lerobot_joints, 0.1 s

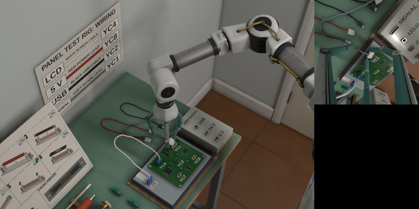R joints 94 38 -106 85 -86 79 47, 553 -146 51, -5 -1 -100, -100 1 5, 54, tips 0 -51 199, 21 12 199, -22 13 200. Torso joints 383. Base. Camera 142 731 1437, 29 -56 -78, -89 -46 0
{"j1.pos": 93.6, "j2.pos": 37.7, "j3.pos": -105.5, "j4.pos": 84.9, "j5.pos": -85.7, "j6.pos": 78.6, "j7.pos": 46.8, "grip.pos": 31, "thumb_x.pos": 0.0, "thumb_y.pos": -51.2, "thumb_z.pos": 199.5, "index_x.pos": 21.0, "index_y.pos": 12.0, "index_z.pos": 199.2, "middle_x.pos": -21.5, "middle_y.pos": 13.0, "middle_z.pos": 200.0, "t1.pos": 383.5, "forward.pos": 0.0, "left.pos": 0.0, "turn_left.pos": 0.0}

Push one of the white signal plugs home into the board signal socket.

{"j1.pos": 93.3, "j2.pos": 37.6, "j3.pos": -105.6, "j4.pos": 84.9, "j5.pos": -86.0, "j6.pos": 78.3, "j7.pos": 46.9, "grip.pos": 31, "thumb_x.pos": 0.0, "thumb_y.pos": -51.6, "thumb_z.pos": 199.7, "index_x.pos": 21.4, "index_y.pos": 12.4, "index_z.pos": 199.1, "middle_x.pos": -21.3, "middle_y.pos": 12.7, "middle_z.pos": 199.9, "t1.pos": 383.5, "forward.pos": 0.0, "left.pos": 0.0, "turn_left.pos": 0.0}
